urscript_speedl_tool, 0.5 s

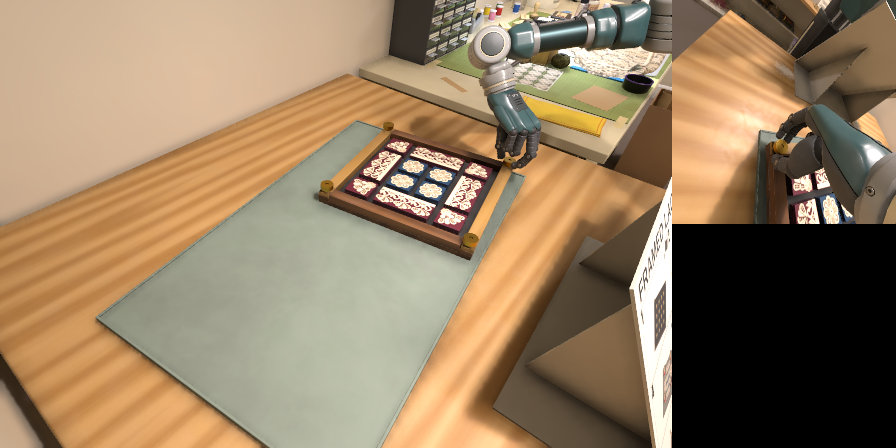R 379 469 754, 2 100 -4, 55 -5 -83, 24, tips 15 27 124, 24 66 125, 7 66 125, -10 40 66, -21 39 59. Base. Camera 522, 2 66 75, 100 -3 0

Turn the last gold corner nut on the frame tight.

speedl(in_tool([0.000, -0.001, 0.003, 0.00, -0.01, 0.06]), a=5)
rq_move(207)
set_thumb([0.000, 0.011, 0.000])
set_index([-0.001, -0.002, -0.001])
set_middle([-0.002, 0.003, 0.000])
set_ring([0.000, 0.000, 0.000])
set_little([0.000, 0.000, 0.000])
set_base([0.000, 0.000, 0.000])
